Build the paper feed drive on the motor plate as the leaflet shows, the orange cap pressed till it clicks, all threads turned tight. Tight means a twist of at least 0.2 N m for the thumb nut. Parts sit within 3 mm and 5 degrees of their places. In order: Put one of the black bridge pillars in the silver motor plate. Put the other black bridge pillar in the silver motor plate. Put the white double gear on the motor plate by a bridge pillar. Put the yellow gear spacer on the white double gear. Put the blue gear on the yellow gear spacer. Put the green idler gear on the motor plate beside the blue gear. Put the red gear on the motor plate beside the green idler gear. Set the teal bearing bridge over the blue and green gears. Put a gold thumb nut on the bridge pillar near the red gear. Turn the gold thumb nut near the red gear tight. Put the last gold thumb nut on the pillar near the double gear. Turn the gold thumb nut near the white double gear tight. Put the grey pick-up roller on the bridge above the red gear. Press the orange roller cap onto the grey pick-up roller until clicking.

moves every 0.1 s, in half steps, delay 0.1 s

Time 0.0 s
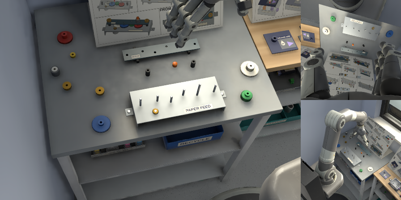C561 R542678400500600500408500460153t500408676i530590678m500590678r470590678e592559331

hold
B502500505
B506500517
B511500534
R496500500 B517501549
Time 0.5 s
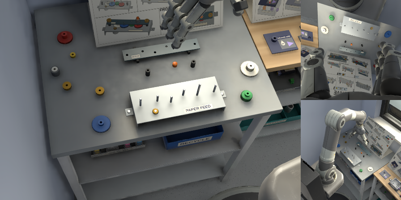C561 R537678399500600500410500457153t500408676i530590678m500590678r470590678e590559332

B521501560
R497500499 B523501565
B523501567
B521501564
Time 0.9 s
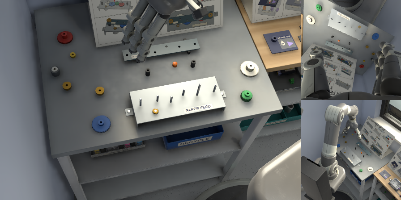C561 R513678391500600500419500441153t500408676i530590678m500590678r470590678e579559334

B519501555
B515501542
B509500527
R503500501
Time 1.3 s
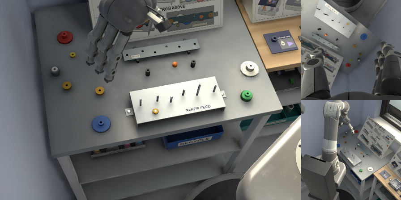C561 R494678380500600500429500429153t500408676i530590678m500590678r470590678e567559335

R505500502
R503500503
hold
hold
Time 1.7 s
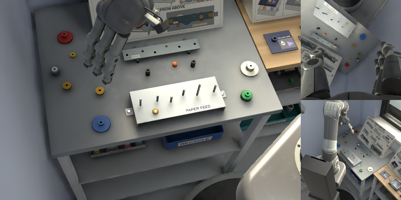C561 R494678380500600500430500429153t500408676i530590678m500590678r470590678e566559335

hold
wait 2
R500502500
R500510500e500510500
R500524500e500524500
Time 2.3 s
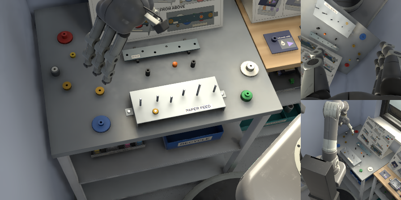C561 R494678380500600500430500429153t500408676i530590678m500590678r470590678e566559335

R500538500e500536500
R500548500e497542503
R500548500e499542503
R500544500e498542501
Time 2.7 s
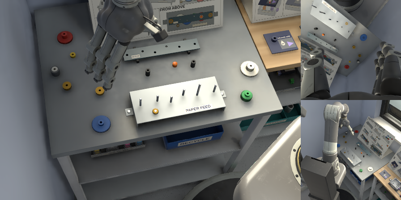C561 R494686380500600500430500429153t500408676i530590678m500590678r470590678e565566335

R500540500e499540498
R500540500e500540500
R500538500e502540499
R500538500e502540499
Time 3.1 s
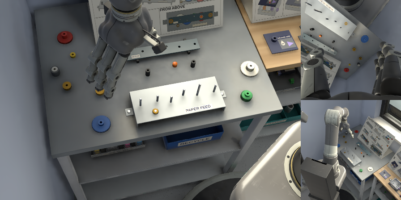C561 R494696380500600500430500429153t500408676i530590678m500590678r470590678e565575335

R500538500e502540499
R500532500e503538497
R500516500e505526496
hold
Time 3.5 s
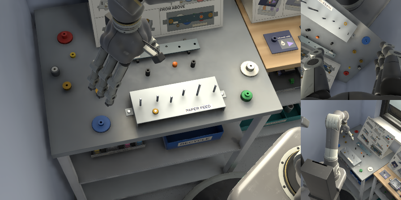C561 R494704380500600500430500429153t500408676i530590678m500590678r470590678e566584335

hold
hold
hold
R502502499
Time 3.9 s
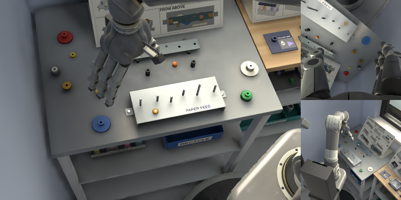C561 R494704380500600500430500429153t500408676i530590678m500590678r470590678e566585335

Ri500503499r500503499
Ri500513494r500513494
Ri500520490r500520490
Ri500528483r500528483
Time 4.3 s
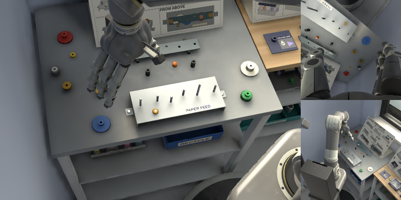C561 R494705380500600500430500429153t500408676i530598675m500590678r470598675e566585335

Ri500522485r500522485
Ri500512491r500512491
Ri500506495r500506495
Ri500503497r500503497
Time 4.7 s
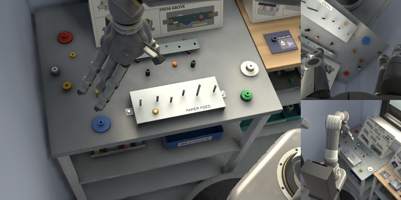C561 R494705380500600500430500429153t500407676i530622659m500590678r470622659e566585335

Rt500501500m500499500
R501504502500502500500t500509500m500491500
R502510504500504500500t500512500m500488500
R503518507500508500500t500511500m500489500
R505524511500510500500t500509499m500490499
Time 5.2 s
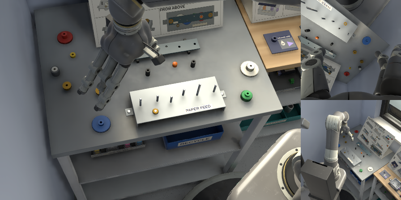C561 R494706380500600500428500430144t500415677i530621660m500582679r470621660e566585335

R506530513499512503500t500507499m500489499
R506534515499516503500t500507500m500489500
R509538516501518502500t500507500m500488500
R510544518501518502500t500507500m500487500
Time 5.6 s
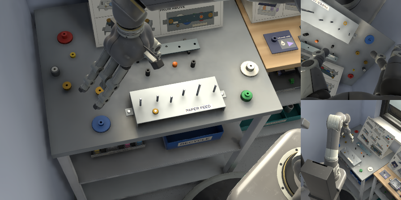C561 R495712383499600499422499438120t500425676i530621660m500568678r470621660e563587338

R508544518499520503500t500508500m500488500
R509544520499522503500t500508500m500488500
R511544521501522502500t500509499m500488497
R511542521501522502500t500509500m500488493
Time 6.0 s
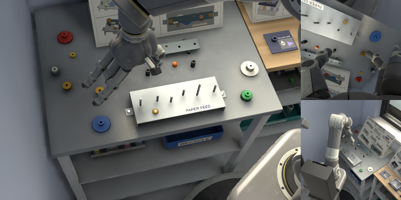C561 R497722387498600499413498451098t500433676i530621660m500554678r470621660e560590342

R509542522499524503500t500510500m500488487
R513542525499526503500t500510500m500488485
R513540525501526502500t500510500m500489489
R512536523500526500500t500509498m500490495
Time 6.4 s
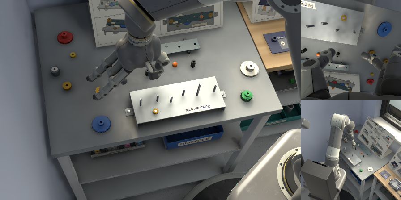C561 R500731392497600499405497468070t500443676i530621660m500537665r470621660e556593347

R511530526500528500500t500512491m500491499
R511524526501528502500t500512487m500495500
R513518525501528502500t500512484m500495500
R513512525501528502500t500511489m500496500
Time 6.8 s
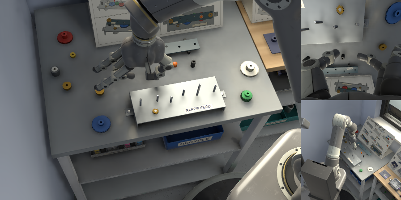C561 R502738398496600500401496488045t500457669i530621660m500526660r470621660e553597351

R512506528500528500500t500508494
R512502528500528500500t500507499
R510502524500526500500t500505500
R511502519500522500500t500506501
